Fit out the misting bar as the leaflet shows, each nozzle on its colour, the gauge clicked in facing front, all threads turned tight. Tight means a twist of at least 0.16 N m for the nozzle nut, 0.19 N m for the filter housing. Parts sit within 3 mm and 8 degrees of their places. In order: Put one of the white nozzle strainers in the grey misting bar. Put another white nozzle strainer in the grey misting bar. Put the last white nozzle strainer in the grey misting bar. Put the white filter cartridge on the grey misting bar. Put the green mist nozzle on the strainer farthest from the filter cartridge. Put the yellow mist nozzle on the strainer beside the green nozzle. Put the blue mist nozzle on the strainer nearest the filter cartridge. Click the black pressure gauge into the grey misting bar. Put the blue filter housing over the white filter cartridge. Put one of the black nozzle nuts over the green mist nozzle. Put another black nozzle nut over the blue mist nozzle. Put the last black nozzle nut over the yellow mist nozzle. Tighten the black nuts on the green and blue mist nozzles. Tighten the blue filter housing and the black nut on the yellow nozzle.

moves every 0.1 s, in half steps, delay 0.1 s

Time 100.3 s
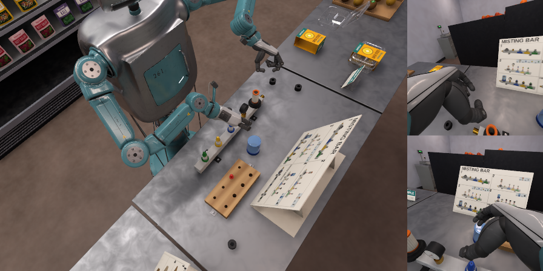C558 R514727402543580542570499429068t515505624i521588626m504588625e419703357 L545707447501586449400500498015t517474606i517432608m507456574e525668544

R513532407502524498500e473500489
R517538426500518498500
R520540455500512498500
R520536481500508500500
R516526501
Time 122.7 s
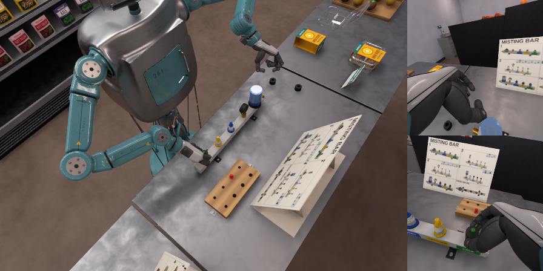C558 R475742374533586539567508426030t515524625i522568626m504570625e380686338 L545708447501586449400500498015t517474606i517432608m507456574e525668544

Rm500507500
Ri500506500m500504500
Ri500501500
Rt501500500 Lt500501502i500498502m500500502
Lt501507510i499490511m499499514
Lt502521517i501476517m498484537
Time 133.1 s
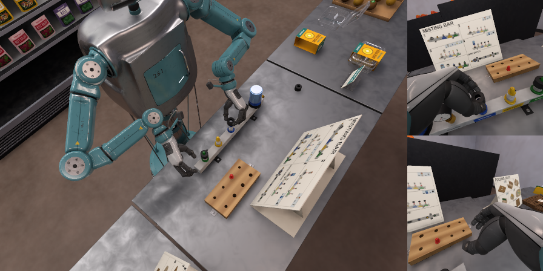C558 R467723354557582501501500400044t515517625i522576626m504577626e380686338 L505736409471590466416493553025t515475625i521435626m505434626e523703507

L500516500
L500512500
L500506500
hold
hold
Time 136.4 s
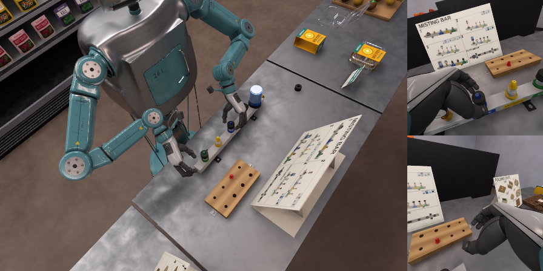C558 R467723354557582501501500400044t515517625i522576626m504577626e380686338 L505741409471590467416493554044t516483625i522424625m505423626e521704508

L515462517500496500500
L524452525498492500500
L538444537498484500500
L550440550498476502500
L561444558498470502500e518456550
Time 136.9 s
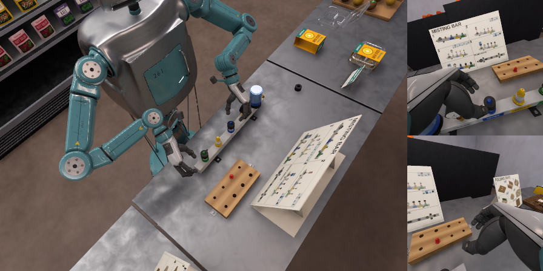C558 R467723354557582501501500400044t515517625i522576626m504577626e380686338 L510731415474590464412494548044t516483625i522424625m505423626e525699513

L566454565498464500500e513454555
L569464567498460500500
L571472570496458499500
L573482570496456497500
L573490570496454497500
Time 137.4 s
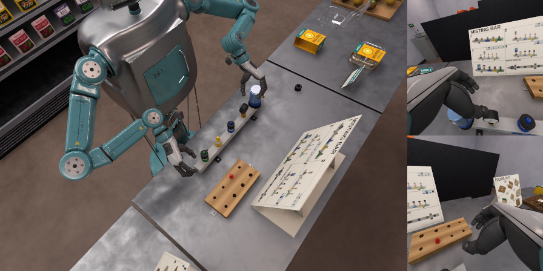C558 R467723354557582501501500400044t515517625i522576626m504577626e380686338 L529719432487588455402494517044t516483625i522424625m505423626e527688528

L575496568496454497500
L575502568498452498500e495464540
L575512568498450498500
L574518566496450497500
L572526564497452495500
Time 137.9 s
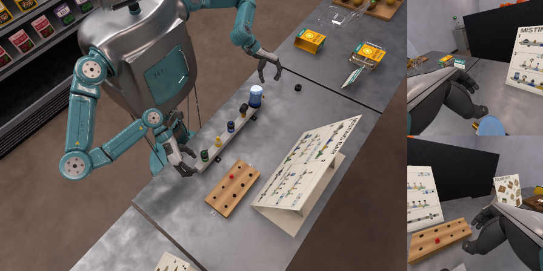C558 R467723354557582501501500400044t515517625i522576626m504577626e380686338 L550718450510587451404496473044t516483625i522424625m505423626e525678540

L572534562499454496500
L571544559501456496500
L567550555499456496500
L565560548499458496500
L562568541501462496500e498536477
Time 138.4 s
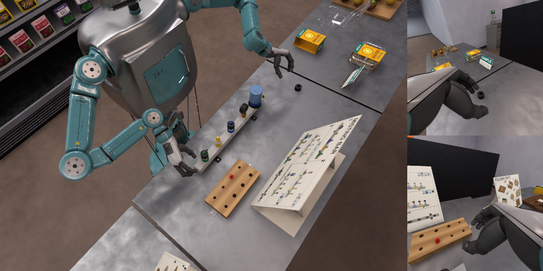C558 R467723354557582501501500400044t515517625i522576626m504577626e380686338 L569728467532585458423498436044t516483625i522424625m505423626e522680541

L553578534500468498500
L544580526500472498500
L531570518500480498500
L521554508500488498500
L514536499500494498500
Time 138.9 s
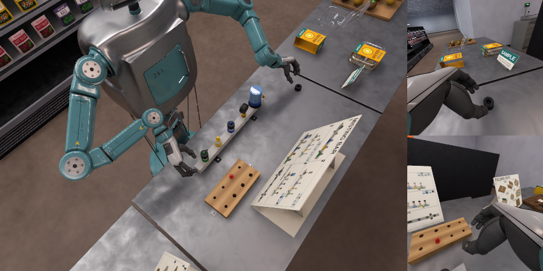C558 R467723354557582501501500400044t515517625i522576626m504577626e380686338 L583748476544584469444499417044t516483625i522424625m505423626e521691534

L511524494
L505512495
hold
L500500500
hold
hold
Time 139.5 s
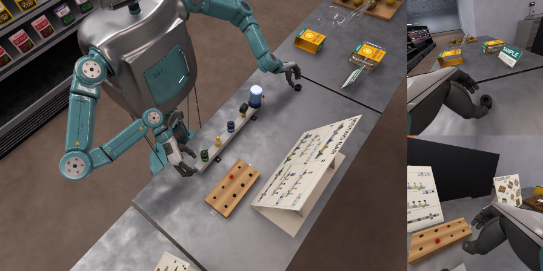C558 R467723354557582501501500400044t515517625i522576626m504577626e380686338 L586753475546584471447500416044t516483625i522424625m505423626e520695531

L505506497
L509512495
L512516492
L514518492
L512520492
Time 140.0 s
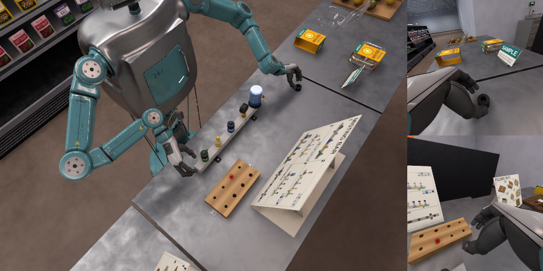C558 R467723354557582501501500400044t515517625i522576626m504577626e380686338 L588756474546584471446500416044t516483625i522424625m505423626e520696529

L511518494
L509516494
L507512495
hold
hold
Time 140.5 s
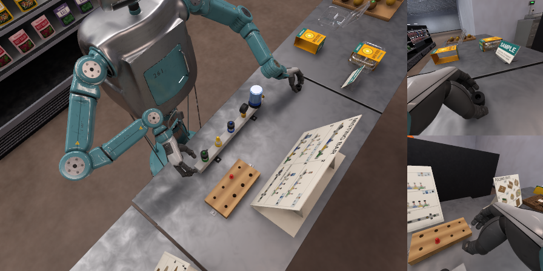C558 R467723354557582501501500400044t515517625i522576626m504577626e380686338 L590760473546584471447500415044t516483625i522424625m505423626e520699525

L500500500
hold
Lt500494500i500503500m499504500
Lt500492500i500505500m499506500
Lm500506500
Lt499494500i500505500m500506500
Lt499494500i500505500m500506500
Lt500494500i500505500m500506500
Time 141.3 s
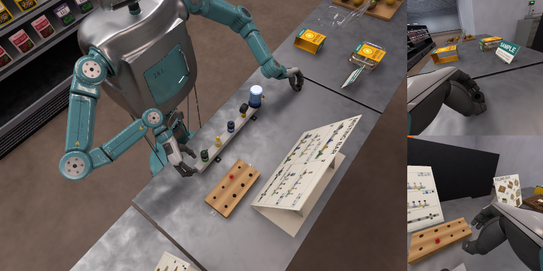C558 R467723354557582501501500400044t515517625i522576626m504577626e380686338 L590760473546584471446500416030t516475625i522429625m504430626e520699525

Lt500500499i500505500m500501499
Lt500494498i499502499m500502498
Lt501489497i499504499m500504498
Lt501483496i499506498m500505499
Li500508498
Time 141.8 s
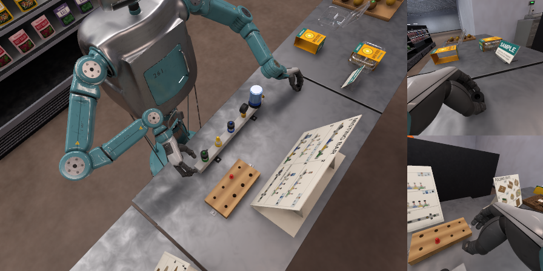C558 R467723354557582501501500400044t515517625i522576626m504577626e380686338 L590760473546584471446500416026t515474625i521432625m504432625e520699525

Lt501486496m500506498
hold
hold
L498486500
L494470497500502500500t500489497i499506498e508484512
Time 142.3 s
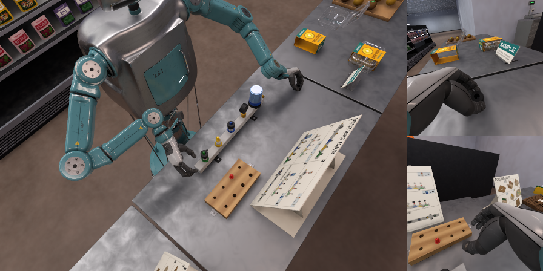C558 R467723354557582501501500400044t515517625i522576626m504577626e380686338 L590760473546584471446500416025t516472624i522432625m503432625e520699525

L484448487500508500500t500491498i499505499m501505499e511474520
L468432474500514500500e510472524
L452426463500522500500e508472526
L441426455500528500500t500489497i500506498e506474523
L436430450500532500500t500488497i500507498m500506498e505476517
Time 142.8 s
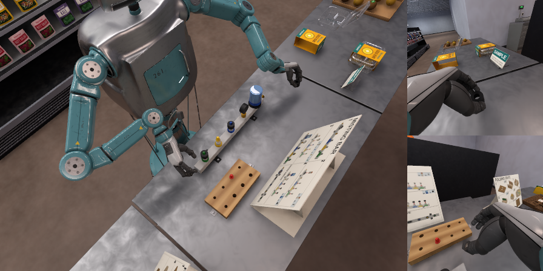C558 R467723354557582501501500400044t515517625i522576626m504577626e380687338 L584746467543584466438500421025t515473624i521432625m504432626e522693530

L433436445500534500500t500486497i500508498e506480511
L431442443500536500500e507484505
L429446441500540500500
L427448440500542500500
L425452440500542500500
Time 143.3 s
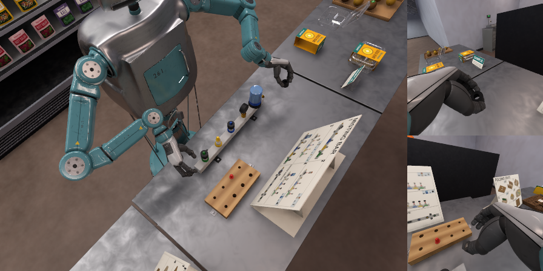C558 R467723354557582501501500400044t515517625i522576626m504577626e380686338 L565729452530584454416500445025t515472625i522433625m504432626e524688533

L424458438500544500500
L422462435500546500500t500489497i499506499m501506498e510502479
L422466433500546502500t500488497e513504472
L421470433500544502500t500491498i499505499m501505498e512508466
L421474433498544500500e510514457
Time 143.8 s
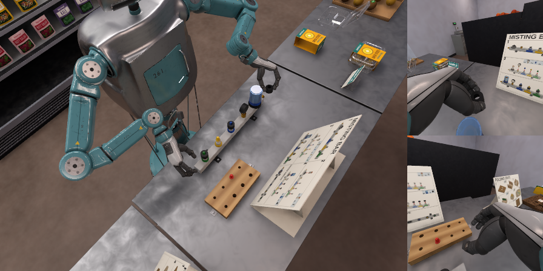C558 R467723354557582501501500400044t515517625i522576626m504577626e380687338 L543718435510584447401501483025t515472625i521433625m504432626e526689528

L419478431498546500500e508516453
L419484431500544500500t500490497e508520445
L419490431500542500500e505520438
L417498430500542500500e499522435
L417504430500540502500e496522432
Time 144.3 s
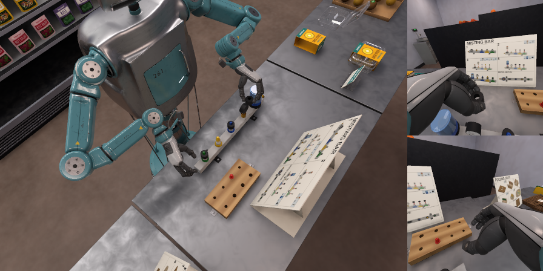C558 R467723354557582501501500400044t515517625i522576626m504577626e380687338 L521713416488584447403501523025t515473624i521432625m504432626e529694513

L419516431500536502500t501489497i500506498m500506498e490524433
L421528431500534500500e485526436
L426546436500532500500t501488497i500506498e479528447
L435558444500528500500t501487497i499507498e474530461
L452560459498520500500e478526478
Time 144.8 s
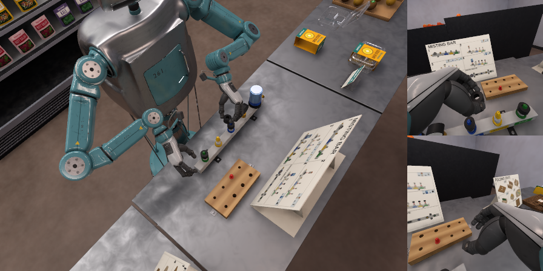C558 R467723354557582501501500400044t515517625i522576626m504577626e380686338 L498719398471584454416501554025t515472624i522433625m504432626e525700496

L468556474498514500500
L484544489500508502500
L494530497t501491498i500504499m500505498
L500516500500500500500
hold
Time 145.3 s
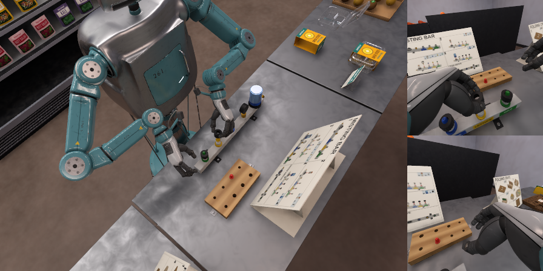C558 R467723354557582501501500400044t515517625i522576626m504577626e380686338 L490732392465584458423500564025t515473624i521433625m504432625e521705493

Lm501505499
hold
hold
L498500498506500501500
L498500498512500500500
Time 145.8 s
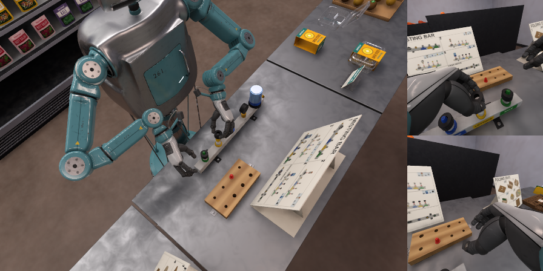C558 R467723354557582501501500400044t515517625i522576626m504577626e380686338 L490732392466584458423501564025t515473624i521433625m504432626e520706493

L499504496516500499500
L496512497518500499500
L496516499
L498520500
L500522500
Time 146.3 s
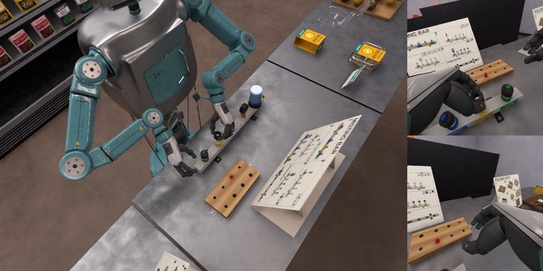C558 R467723354557582501501500400044t515517625i522576626m504577626e380686338 L490735392466589468423493564025t515473624i521433625m504432626e521705487

L502520500
L502514500500500500500
L500512500
hold
hold
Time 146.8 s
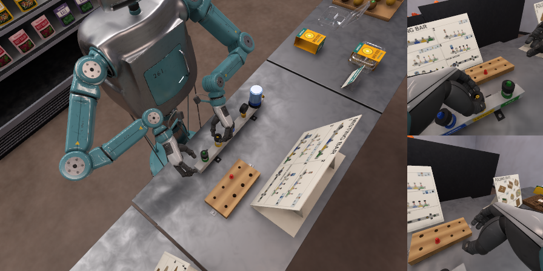C558 R467723354557582501501500400044t515517625i522576626m504577626e380686338 L490739392466589469423493564025t515473624i521433625m504432626e519706488

L500500500
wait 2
L500502500
L500506500
L500508500
L500506500
L500506500
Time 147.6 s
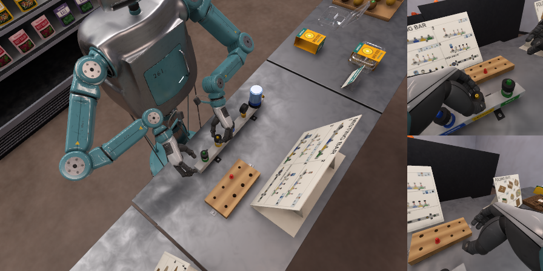C558 R467723354557582501501500400044t515517625i522576626m504577626e380686338 L490741392466589469423493564025t515473624i521433625m504432626e519707488

L500506502
L500504502
L500504500
hold
hold
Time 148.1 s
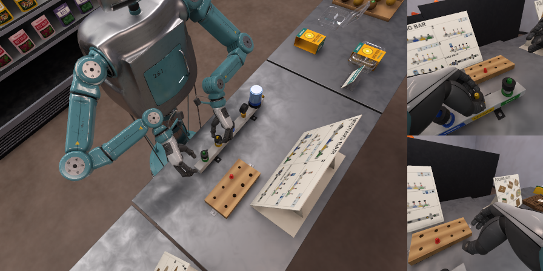C558 R467723354557582501501500400044t515517625i522576626m504577626e380686338 L490742392466589468423493563025t515472624i521432625m504431626e519707489

Lt499489498i499506499m500507498
Lt499488497i499507499
L500500502t499487497
L500496502e507492497
L500492502i500507498
L500486502t500487497
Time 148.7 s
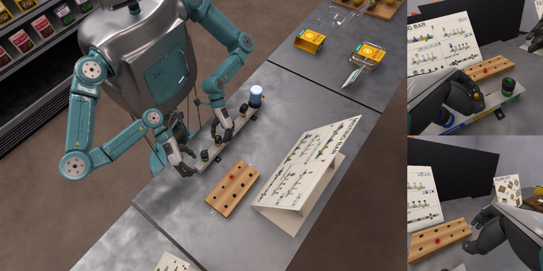C558 R467723354557582501501500400044t515517625i522576626m504577626e380686338 L490742391466589469423493564025t515472625i521432625m504431626e519707488

L500480502
L500476502
L500480502t501488497m501509497
L500490498
L500492498
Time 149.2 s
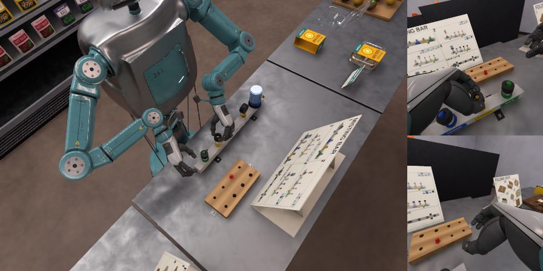C558 R467723354557582501501500400044t515517625i522576626m504577626e380686338 L490738392466589469423493564025t514472625i522433625m504431626e520705488

hold
hold
hold
L503500496508500499500
L503502494516500501500
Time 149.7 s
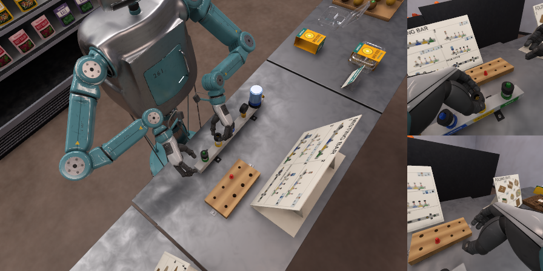C558 R467723354557582501501500400044t515517625i522576626m504577626e380686338 L490737392466589469423492563025t514472625i522433625m504431626e520705487

L503508496514500500500
L502516498
L500518500
L500514502t502487497
L500508500
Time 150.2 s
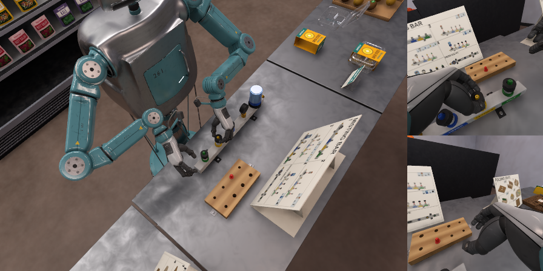C558 R467723354557582501501500400044t515517625i522576626m504577626e380686338 L490740391466591476423487563025t514472625i522433625m504431626e520705484

hold
hold
hold
L500502500
L500504500
L498506502
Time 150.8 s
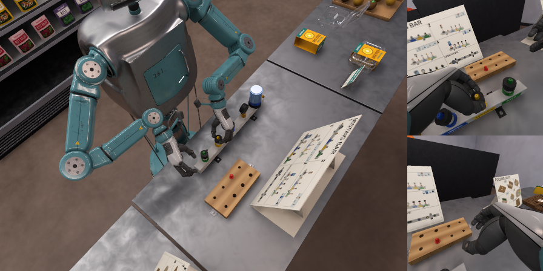C558 R467723354557582501501500400044t515517625i522576626m504577626e380686338 L490741391466591476423488563025t516472625i522433625m504432626e520705484

L498508502
L500510502
L500498500
hold
hold
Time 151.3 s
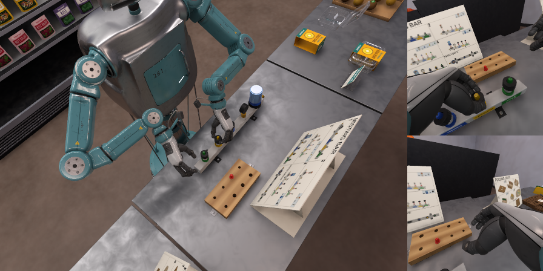C558 R467723354557582501501500400044t515517625i522576626m504577626e380686338 L490741391466591476423488563025t516473625i522434625m504433625e519705484

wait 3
L500500502
L500502502
L499504504498502502500
L499506504
L500508502
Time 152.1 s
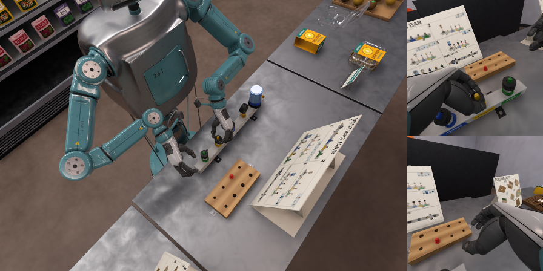C558 R467723354557582501501500400044t515517625i522576626m504577626e380686338 L490741391466590475424489563025t516473625i522434625m504432625e519705485

L500500502
hold
Lt500486496m500506498
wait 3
L500496502
L500490502
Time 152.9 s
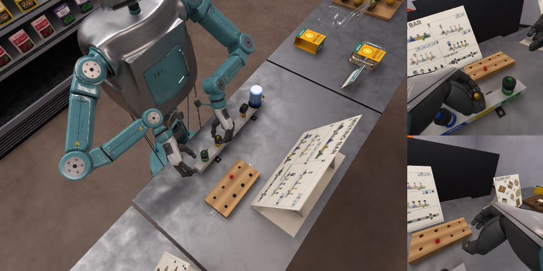C558 R467723354557582501501500400044t515517625i522576626m504577626e380686338 L490741391465590475424488564025t515473625i522433625m504432625e519705485

L500484502
L500480502
L500480500
L498486500t501493498i499504499
L498488500
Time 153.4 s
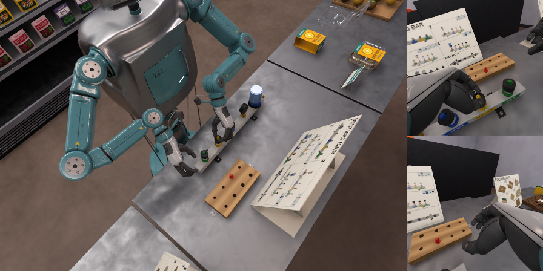C558 R468723354557582501501500400044t515517625i522576626m504577626e380686338 L491738392465590475424488563012t516462622i521438624m504433625e520705485

L496492499i500502500
Lt500502501i500499501m500503500
L498498500t499504502i500498501
Lt499502501i500499500m500501500
L500500500t499504502i500500501m500502500
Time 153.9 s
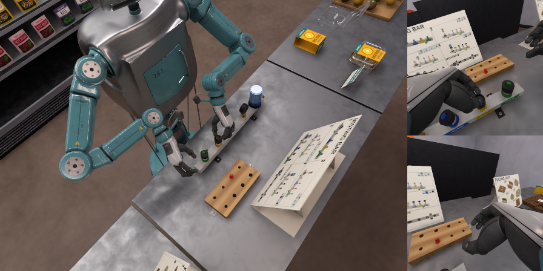C558 R467723354557582501501500400044t515517625i522576626m504577626e380686338 L490736392465590475424488563008t516461622i521439624m504437625e520704484

Lt499501502m500503501
Li500501501m500503501
Lt500497501i500503501m500504501
Lt500496500i500504500m500505500
Lt500495500i500505500m500501500
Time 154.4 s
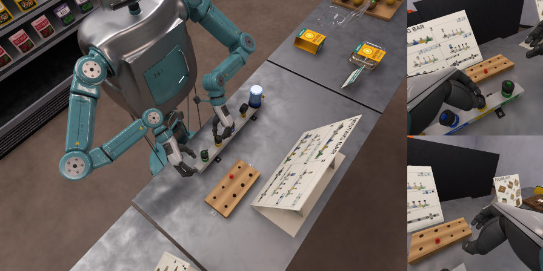C558 R467723354557582501501500400044t515517625i522576626m504577626e380686338 L490736392465590475424488563006t515462625i521440626m504442626e520704484

Lt500496500i500506500
Li500505500
Lt500499499m500501499
Lt500497499i500501499m500502499
Lt500499500i500499500m500501500
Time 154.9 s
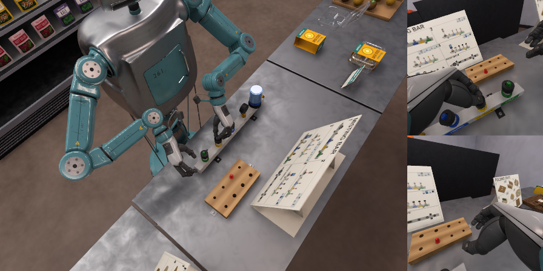C558 R467723354557582501501500400044t515517625i522576626m504577626e380686338 L490736392465590475424488563000t515459625i521447626m504442625e520704484

Lt500501500m500499500
Lt500502500i500498500m500498500
Lt500503500i500497500m500497500
Lt500503500i500496500m500497500
Lt500506500i500494500m500494500
Lt500511500i500491500m500488500
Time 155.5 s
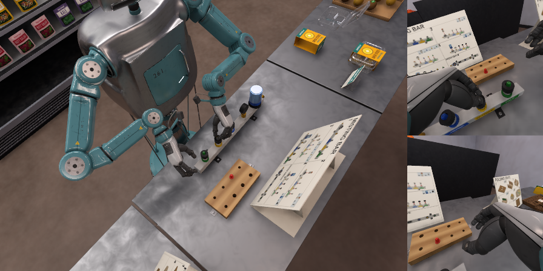C558 R467723354557582501501500400044t515517625i522576626m504577626e380686338 L490736392465590475424488563004t515461625i521443626m504440625e520704484

Lt500516500i500487500m500482500
Lt500517500i500485500m500477499
Lm500488500
Lm500500501
Lm500507501
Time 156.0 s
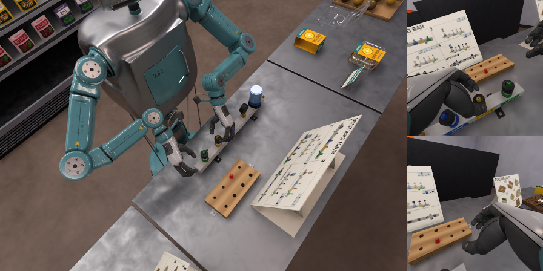C558 R467723354557582501501500400044t515517625i522576626m504577626e380686338 L490736392465590475424488563044t515480625i521425626m504416624e520704484

R502502502500490502500t500501500i500499500m500499500 L504494503
R503504505499470504500 L507482505
R507506507499450506500 L514470511503500496500
R506506509499438508500 L521464518505498493500m500501500
R508504510497432508500 L531470532513494482500
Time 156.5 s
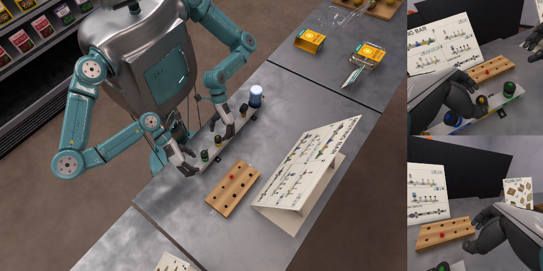C558 R468724356554584511521500402042t515518625i522576626m504576625e375682337 L492733393466591476424488563044t515483625i521424626m504423626e522703484

R509504508497430508500 L542484550524488466500
R509504508497430508500 L545506557532486459500
R509502508495430507500 L542532552533486461500e505486481
R509502508493428505500 L530546538525488472500
R511502508493430505500e519472487 L515548517513494486500
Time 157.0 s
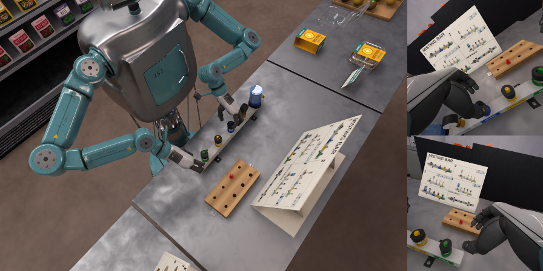C558 R469725359531588536575501434042t515518625i522575626m504576625e367671336 L503732406494600494416498554044t515483625i521424626m504424626e525698482

R510502510491430503500e533474486 L501542504
R510502510491430503500 L498532500
R508502510489430502500 L500520500
R508502512490428500500 L500510500
R508502514492428499500
